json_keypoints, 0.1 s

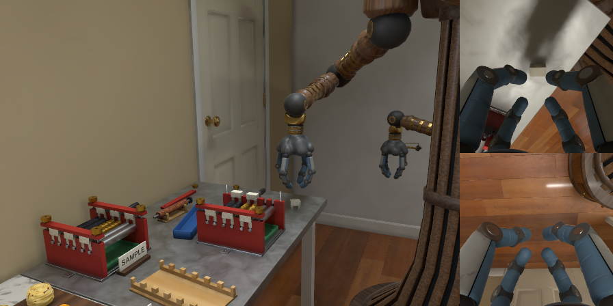R 420 -359 724, 0 -1 -100, 32 95 0, 31, tips 0 -25 178, 26 0 179, 0 26 178, -26 0 179. L 313 415 870, 0 1 -100, 22 -97 -1, 48, tips 0 34 179, 34 0 179, 0 -34 179, -33 0 179. Base. Camera -685 1362 1309, 81 -54 -23, -56 -83 -3
{"right": {"points": [420.3, -358.1, 844.5, 412.2, -383.0, 724.6, 428.7, -334.5, 724.4], "thumb": [0.0, -25.3, 178.5], "index": [26.4, 0.4, 178.9], "middle": [-0.3, 25.5, 178.4], "ring": [-26.1, 0.2, 178.5]}, "left": {"points": [312.9, 413.9, 990.1, 320.5, 381.7, 869.8, 305.2, 448.0, 870.3], "thumb": [0.0, 34.0, 179.1], "index": [34.1, 0.2, 179.1], "middle": [0.1, -33.7, 178.9], "ring": [-33.4, 0.5, 178.9]}, "base": [0.0, 0.0, 0.000]}

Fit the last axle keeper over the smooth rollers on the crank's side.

{"right": {"points": [420.5, -357.3, 844.6, 412.4, -382.4, 724.8, 428.9, -333.9, 724.5], "thumb": [0.0, -25.6, 178.4], "index": [26.7, 0.0, 179.1], "middle": [-0.3, 25.4, 178.4], "ring": [-26.0, -0.3, 178.7]}, "left": {"points": [314.2, 408.9, 961.9, 322.2, 376.1, 841.9, 306.2, 441.9, 842.0], "index": [34.0, 0.3, 179.1], "middle": [0.2, -33.6, 178.9], "ring": [-33.6, 0.5, 179.0]}}
